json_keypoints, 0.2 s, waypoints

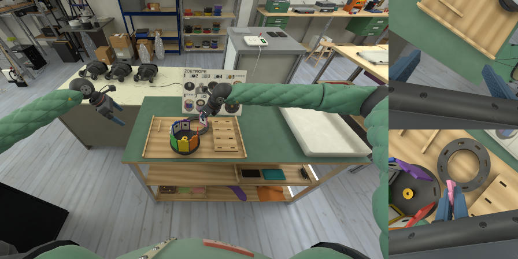R 744 -43 177, 28 34 -90, 78 -63 0, 5. L 722 392 194, 16 -41 -90, -93 -37 0, 110. Base. Head 0 48. Camera 143 3 743, 66 0 -75, 1 -100 0
{"right": {"points": [711.1, -83.5, 284.4, 734.6, -34.6, 176.6, 754.3, -50.6, 176.6]}, "left": {"points": [702.9, 440.4, 301.6, 662.1, 367.4, 193.8, 782.7, 415.8, 193.7]}, "base": [0.0, 0.0, 0.000], "head": [0.007, 0.837]}

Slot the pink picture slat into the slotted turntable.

{"right": {"points": [688.4, -50.9, 283.1, 719.0, -6.9, 175.2, 733.2, -21.4, 175.3]}, "left": {"points": [703.2, 440.7, 301.4, 662.3, 367.6, 193.6, 783.0, 415.9, 193.5]}, "head": [0.006, 0.835]}
